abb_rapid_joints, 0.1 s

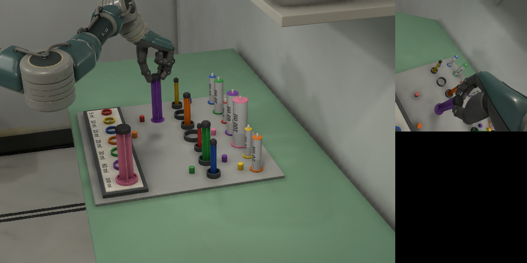R joints 83 36 -80 110 63 -68 39, 537 22 175, 1 0 -100, 80 60 1, 20, tips 15 29 124, 24 64 125, 6 63 125, -10 43 56, -22 42 51. Torso joints 680. Camera 591 -1510 805, 3 89 -46, 100 -4 -2
MoveAbsJ [82.7,35.9,-79.5,109.8,63.2,-67.7,39.1], vmax, fine, tool0;
g_MoveTo 19.9;
Set_thumb [15.5,28.6,124.3];
Set_index [23.7,64.1,125.4];
Set_middle [6.3,63.0,125.4];
Set_ring [-9.8,42.8,55.8];
Set_little [-21.8,41.7,51.3];
Set_torso [679.8];

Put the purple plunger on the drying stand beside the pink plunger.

MoveAbsJ [82.4,45.8,-78.9,115.6,66.6,-66.0,35.2], vmax, fine, tool0;
g_MoveTo 5.0;
Set_thumb [16.5,41.9,120.8];
Set_index [22.7,57.7,123.7];
Set_middle [6.0,55.9,122.8];
Set_ring [-9.9,43.6,55.5];
Set_little [-21.2,41.3,51.7];
Set_torso [676.2];
